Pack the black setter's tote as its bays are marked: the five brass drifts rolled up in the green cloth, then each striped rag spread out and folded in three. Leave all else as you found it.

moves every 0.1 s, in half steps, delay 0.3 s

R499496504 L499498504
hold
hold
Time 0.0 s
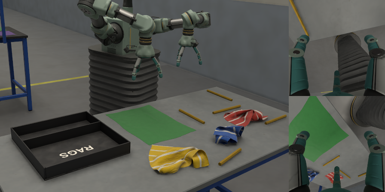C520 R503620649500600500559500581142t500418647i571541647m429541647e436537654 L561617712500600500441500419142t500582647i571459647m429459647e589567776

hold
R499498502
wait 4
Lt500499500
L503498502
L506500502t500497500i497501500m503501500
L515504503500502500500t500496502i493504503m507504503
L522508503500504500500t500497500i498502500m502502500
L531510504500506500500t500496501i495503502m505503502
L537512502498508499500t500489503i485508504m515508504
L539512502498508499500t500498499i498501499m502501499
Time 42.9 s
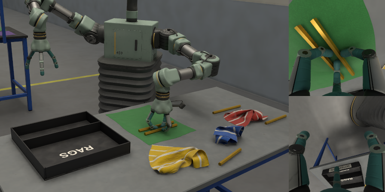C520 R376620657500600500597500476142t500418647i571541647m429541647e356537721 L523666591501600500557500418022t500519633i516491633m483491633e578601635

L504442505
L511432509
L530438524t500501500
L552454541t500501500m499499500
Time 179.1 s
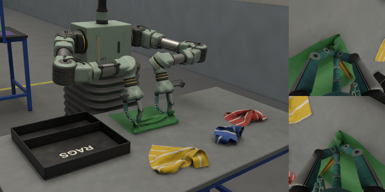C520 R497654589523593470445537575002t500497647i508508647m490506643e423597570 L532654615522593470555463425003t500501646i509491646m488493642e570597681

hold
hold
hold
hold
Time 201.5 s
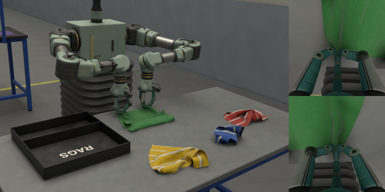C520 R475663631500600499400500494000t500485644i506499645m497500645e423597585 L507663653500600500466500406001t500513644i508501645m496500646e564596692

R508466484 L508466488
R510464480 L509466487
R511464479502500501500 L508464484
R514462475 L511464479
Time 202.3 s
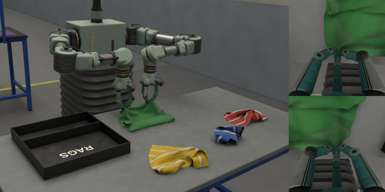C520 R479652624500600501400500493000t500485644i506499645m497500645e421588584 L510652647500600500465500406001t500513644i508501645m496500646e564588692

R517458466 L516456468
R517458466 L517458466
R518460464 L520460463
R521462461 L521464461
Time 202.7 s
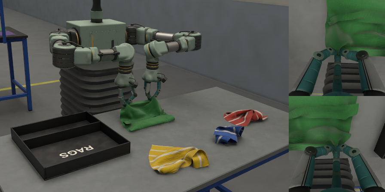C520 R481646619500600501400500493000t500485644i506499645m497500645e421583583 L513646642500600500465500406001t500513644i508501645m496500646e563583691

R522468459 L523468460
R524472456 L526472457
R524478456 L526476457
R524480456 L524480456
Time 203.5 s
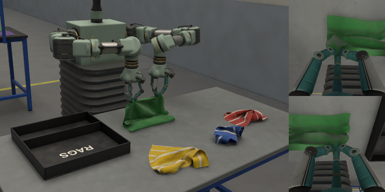C520 R489637606500600501400500493000t500485644i506499645m497500645e421576584 L520637629500600500465500406001t500513644i508501645m496500646e560576687

hold
L500496500
hold
hold
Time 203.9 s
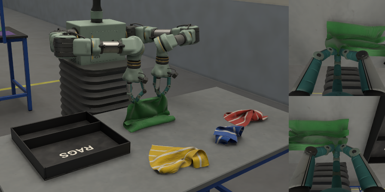C520 R491636602500600501400500493000t500485644i506499645m497500645e422575585 L522636625500600500465500406001t500513644i508501645m496500646e559575685

hold
R501500498 L501498498
R504500493 L504500493
R510504485 L510502485
R515504477 L515504477
R520506470497498501500 L520506470501502498500
R522506466 L522506466
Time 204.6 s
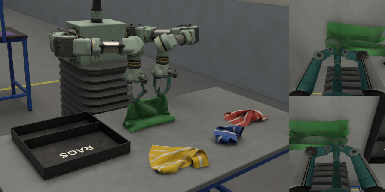C520 R492636601500600501400500493000t500485644i506499645m497500645e423575585 L523636624500600500465500406001t500513644i508501645m496500646e558575685

R523508465 L523508465
R523512465 L522512466
R521516468 L521516468
R520520470 L520520470
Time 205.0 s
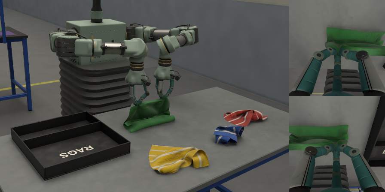C520 R494637596500600500400500493000t500485644i506499645m497500645e425575586 L526637619500600500464500407001t500513644i508501645m496500646e557575682

R519524471 L519524471
R517528473 L517528473
R516530475 L516530475
R515530477 L518530476
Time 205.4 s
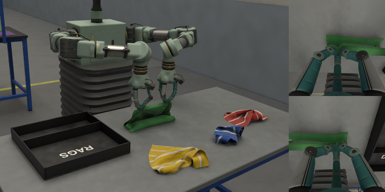C520 R498640591500600500400500492000t500485644i506499645m497500645e428576586 L529640614500600500464500407001t500513644i508501645m496500646e555576679

R514532478 L514532478498500499500
R513534480 L512534482
R511536483 L510536485
R509538487 L510538488
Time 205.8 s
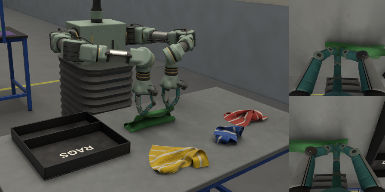C520 R502646586500600500400500492000t500485644i506499645m497500645e432580587 L533646609500600500464501407001t500513644i508501645m496500646e552580676

R507540490 L508540491
R505538492 L505538492
R503530495 L503530495
R501522496 L502520497
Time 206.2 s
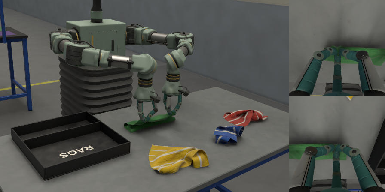C520 R504651583500600500400500492000t500485644i506499645m497500645e433583588 L535651606500600500464500407001t500513644i508501645m496500646e551584674

L501510498
hold
R499500502
hold
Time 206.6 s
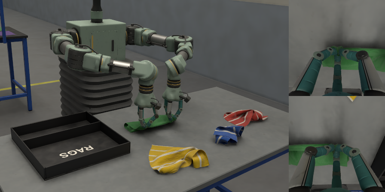C520 R505657581500600500400500492000t500485644i506499645m497500645e435587589 L536657604500600500464500407001t500513644i508501645m496500646e550587673

hold
hold
hold
hold
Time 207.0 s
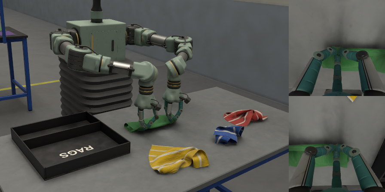C520 R505658581500600500400500492000t500485644i506499645m497500645e435588589 L536657604501600500464500407001t500513644i508501645m496500646e550588673

hold
hold
hold
hold
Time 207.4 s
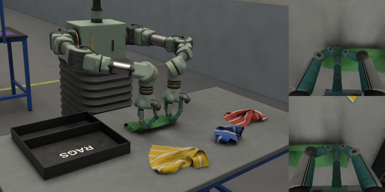C520 R505658581500600500400500492000t500485644i506499645m497500645e435588589 L536657604501600500464500407001t500513644i508501645m496500646e550588673

hold
hold
hold
hold
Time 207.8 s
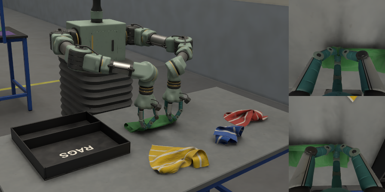C520 R505658581500600500400500492000t500485644i506499645m497500645e435588589 L536657604501600500464500407001t500513644i508501645m496500646e550588673

hold
hold
hold
hold
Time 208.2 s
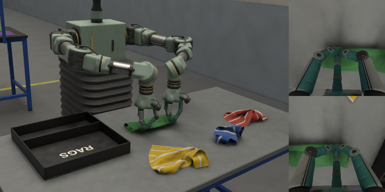C520 R505658581500600500400500492000t500485644i506499645m497500645e435588589 L536657604501600500464500407001t500513644i508501645m496500646e550588673

hold
hold
hold
hold
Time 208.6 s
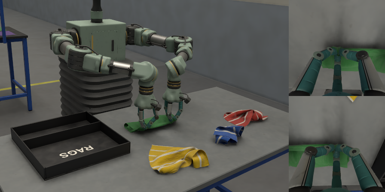C520 R505658581500600500400500492000t500485644i506499645m497500645e435588589 L536657604501600500464500407001t500513644i508501645m496500646e550588673

hold
hold
hold
hold
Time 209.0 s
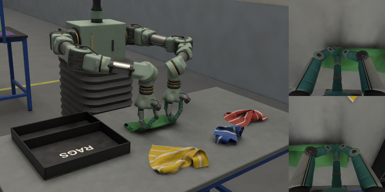C520 R505658581500600500400500492000t500485644i506499645m497500645e435588589 L536657604501600500464500407001t500513644i508501645m496500646e550588673

hold
hold
hold
hold
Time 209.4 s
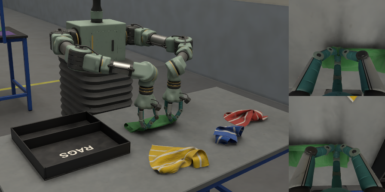C520 R505658581500600500400500492000t500485644i506499645m497500645e435588589 L536657604501600500464500407001t500513644i508501645m496500646e550588673

hold
hold
hold
hold
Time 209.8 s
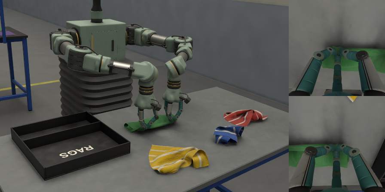C520 R505658581500600500400500492000t500485644i506499645m497500645e435588589 L536657604501600500464500407001t500513644i508501645m496500646e550588673

hold
hold
hold
hold
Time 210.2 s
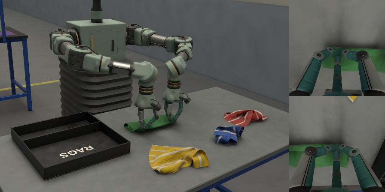C520 R505658581500600500400500492000t500485644i506499645m497500645e435588589 L536657604501600500464500407001t500513644i508501645m496500646e550588673

hold
hold
hold
hold
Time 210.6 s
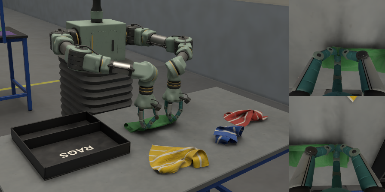C520 R505658581500600500400500492000t500485644i506499645m497500645e435588589 L536657604501600500464500407001t500513644i508501645m496500646e550588673

hold
hold
hold
hold
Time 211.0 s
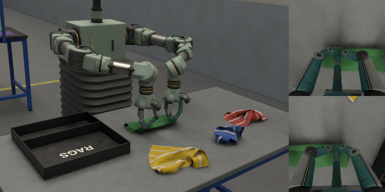C520 R505658581500600500400500492000t500485644i506499645m497500645e435588589 L536657604501600500464500407001t500513644i508501645m496500646e550588673

hold
hold
hold
hold
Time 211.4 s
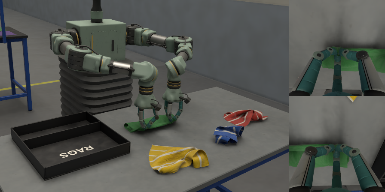C520 R505658581500600500400500492000t500485644i506499645m497500645e435588589 L536657604501600500464500407001t500513644i508501645m496500646e550588673

hold
hold
hold
hold
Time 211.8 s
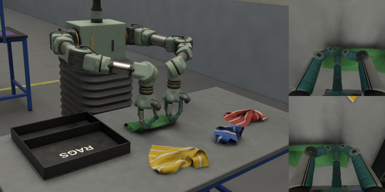C520 R505658581500600500400500492000t500485644i506499645m497500645e435588589 L536657604501600500464500407001t500513644i508501645m496500646e550588673

hold
hold
hold
hold
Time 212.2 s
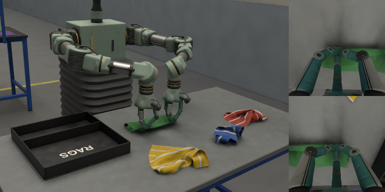C520 R505658581500600500400500492000t500485644i506499645m497500645e435588589 L536657604501600500464500407001t500513644i508501645m496500646e550588673

hold
hold
hold
hold
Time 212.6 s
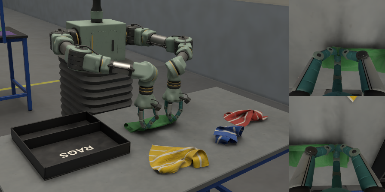C520 R505658581500600500400500492000t500485644i506499645m497500645e435588589 L536657604501600500464500407001t500513644i508501645m496500646e550588673

hold
hold
hold
hold
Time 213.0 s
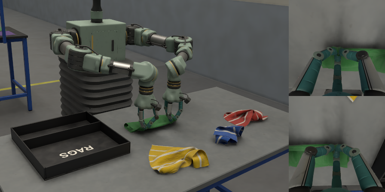C520 R505658581500600500400500492000t500485644i506499645m497500645e435588589 L536657604501600500464500407001t500513644i508501645m496500646e550588673

hold
hold
hold
R499498502502500501500 L502500501502500501500
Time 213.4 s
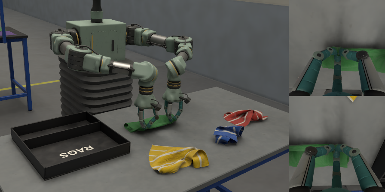C520 R505658581500600500400500492000t500485644i506499645m497500645e435588589 L536657604501600500464500407001t500513644i508501645m496500646e550588673

R501500498503500502500 L503502499503498502500
R503504495505500503500 L504504498505498503500
R504506493507500504500 L504506493506498506500
R505508492508500505500 L505508492507500507500
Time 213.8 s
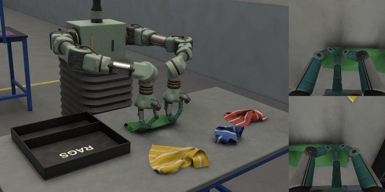C520 R505658581500600500400500492000t500485644i506499645m497500645e435588589 L536658604500600500464500407001t500513644i508501645m496500646e550588672

R505508492508500505500 L508510491507500507500
R505510492508500505500 L507510493507500504500
R504510493 L506510494505500503500
R503510495505500503500 L505510496505500503500
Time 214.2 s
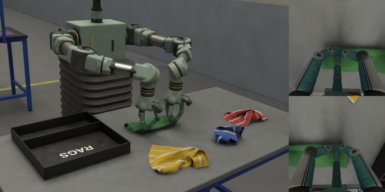C520 R506659580497600503400498492000t500485644i506499645m497500645e438589590 L537659603497600503465502406001t500513644i508501645m496500646e548589671

R502508497 L502508497
hold
hold
hold
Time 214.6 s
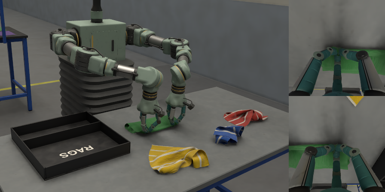C520 R507661579495600508400495492000t500485644i506499645m497500645e443590593 L538661601494600507465505407001t500513644i508501645m496500646e544591667

hold
hold
hold
R496496502 L499498504
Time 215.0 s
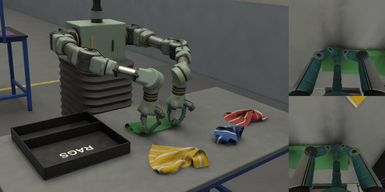C520 R507662578494599508400495492000t500485644i506499645m497500645e443591593 L538662601494600508465505407000t500513644i508501645m496500646e544591667

hold
hold
R496498502
hold
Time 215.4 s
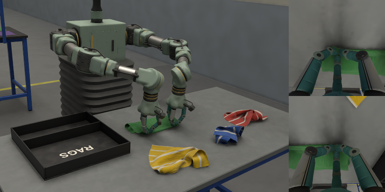C520 R507662578494599508400495492000t500485644i506499645m497500645e443591593 L538662601494600508465505407000t500513644i508501645m496500646e544591667

hold
hold
hold
hold
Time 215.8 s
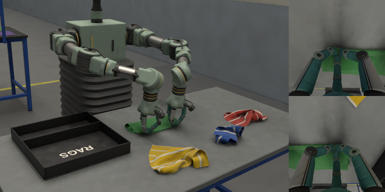C520 R507662578494599508400495492000t500485644i506499645m497500645e443591593 L538662601494600508465505407000t500513644i508501645m496500646e544591667

hold
hold
hold
hold
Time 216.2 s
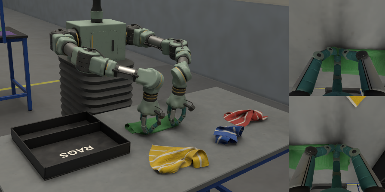C520 R507662578494599508400495492000t500485644i506499645m497500645e443591593 L538662601494600508465505407000t500513644i508501645m496500646e544591667

hold
R497496501
Rt500517491i472488478m525487479 Lt500485491i471511478m527514477
R497496498t500514493i475490482m522489483 L501496503t500489494i476508484m523511483
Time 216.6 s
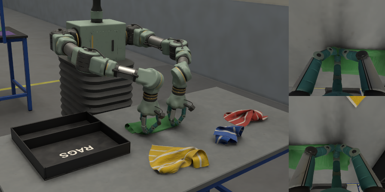C520 R507662578494599508400495492000t500485644i506499645m497500645e443591593 L538662601494600508465505407000t500513644i508501645m496500646e544591667

R497498498t500512494i477491484m520490485 Lt500490495i478507486m521510485
R498498496498500499500t500510496i484494489m514494490 L503496502498500499500t500493497i484504491m514506490
Rt500503500i498503497m500502498 L503498502t500499501i497496498m500498497
R497498498496502499500t500498502i508508501m490508501 L504498501t500503502i506491500m490492500
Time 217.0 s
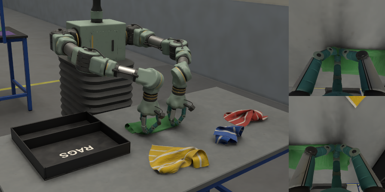C520 R507662578494599508400495492000t500485644i506499646m497500645e443591593 L538662601494600508465505407001t500513644i508501645m496500646e544591667

R497498498i509509501m489508502 L503498502498500499500t500503502i507490501m489492500
R498498496497500498500t500494502i510509502m488508502 L503498502497500498500t500506502i510491502m488492502
R499496497t500496501i506505501m493504501 L503496499i506496501m493495501
R502496494497500498500t500497500i504503500m496502500 L505496496498500496500i504498501m496497501
